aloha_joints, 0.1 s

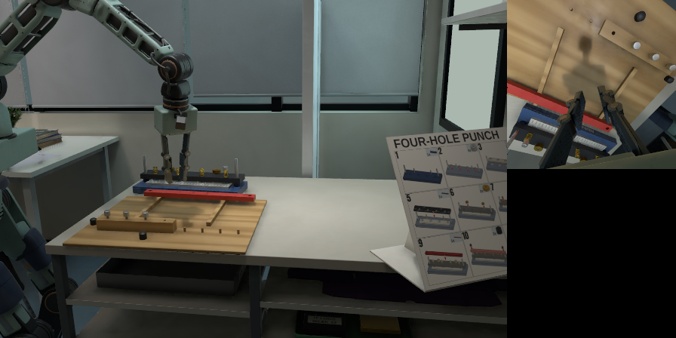R joints 13 45 -6 84 14 59 36, 557 -122 127, -8 16 -98, -88 -48 -1, 28. Torso joints 391. Base. Camera 684 -1317 439, 6 97 -25, 100 -7 -2
[0.222, 0.789, -0.108, 1.464, 0.238, 1.027, 0.627, 0.20, 0.391, 0.000, 0.000, 0.000]

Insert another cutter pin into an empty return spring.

[0.330, 0.796, -0.106, 1.484, 0.234, 1.050, 0.496, 0.20, 0.391, 0.000, 0.000, 0.000]
